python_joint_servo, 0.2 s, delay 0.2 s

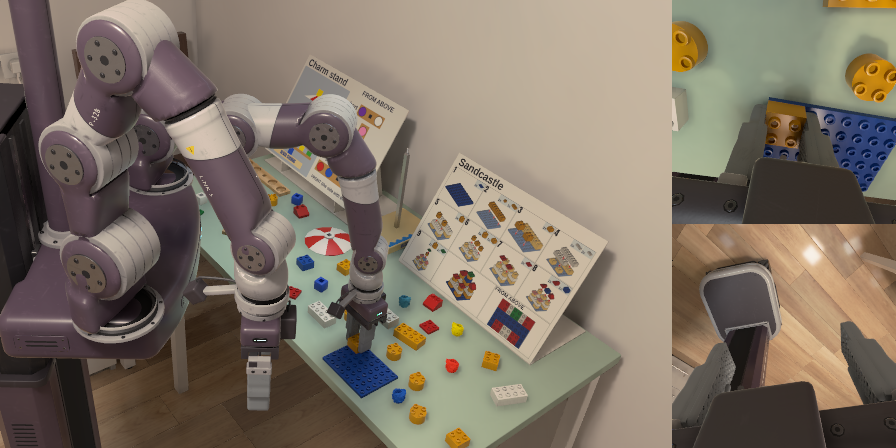R joints 24 -5 19 135 0 31 -24, 270 -283 318, -1 0 -100, 0 -100 0, 94. L joints -13 80 -12 98 0 14 47, 465 97 26, -1 0 -100, 56 -83 0, 30. Torso joints 808. Base. Camera 286 -995 1057, 8 82 -56, 100 -5 7
right.servo_j([0.418, -0.082, 0.327, 2.351, -0.007, 0.549, -0.413])
right.gripper.move(0.094)
left.servo_j([-0.221, 1.405, -0.212, 1.709, 0.004, 0.245, 0.813])
left.gripper.move(0.030)
torso.move(0.808)
base.move(0.000, 0.000, 0.000)

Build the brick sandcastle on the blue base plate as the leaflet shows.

right.servo_j([0.419, -0.084, 0.327, 2.353, -0.006, 0.549, -0.415])
left.servo_j([-0.218, 1.407, -0.214, 1.701, 0.022, 0.260, 0.793])
left.gripper.move(0.041)
